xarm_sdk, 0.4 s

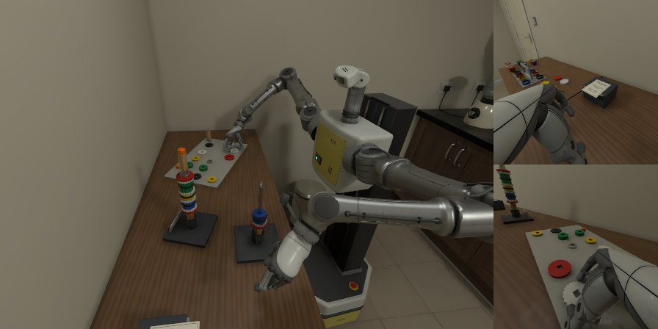R 450 -429 20, -8 49 -87, 99 16 0, 29, tips 15 19 122, 17 81 123, 7 47 73, -11 45 65. L 554 463 143, 42 -27 -87, -56 -83 0, 33, tips 14 -16 124, 16 -85 126, 7 -47 81, -11 -44 71. Base. Camera 691 834 710, -21 -83 -52, -97 23 2
right.set_servo_cartesian([449.7, -429.4, 20.0, -180.0, -30.0, 99.3])
right.set_gripper_position(235)
right.move_thumb(14.6, 19.4, 122.2)
right.move_index(16.7, 81.5, 123.4)
right.move_middle(6.8, 47.2, 73.1)
right.move_ring(-11.0, 45.1, 65.0)
left.set_servo_cartesian([554.5, 462.7, 143.3, -179.7, -30.0, -33.9])
left.set_gripper_position(273)
left.move_thumb(13.9, -16.4, 123.7)
left.move_index(15.7, -85.1, 125.8)
left.move_middle(7.0, -46.7, 80.5)
left.move_ring(-10.8, -43.7, 71.2)
base.move(0.0, 0.0, 0.0)

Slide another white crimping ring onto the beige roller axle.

right.set_servo_cartesian([449.8, -429.0, 35.9, -179.9, -30.0, 99.3])
right.set_gripper_position(116)
right.move_thumb(15.6, 32.4, 120.2)
right.move_index(18.4, 68.4, 120.4)
right.move_middle(6.8, 48.5, 69.8)
right.move_ring(-10.9, 45.9, 62.1)
left.set_servo_cartesian([554.5, 462.8, 143.2, -179.7, -30.0, -33.9])
left.set_gripper_position(275)
left.move_thumb(13.6, -15.7, 124.3)
left.move_index(15.6, -85.1, 125.8)
left.move_middle(7.0, -46.8, 80.6)
left.move_ring(-10.8, -43.2, 70.6)
base.move(0.1, -0.1, 0.0)
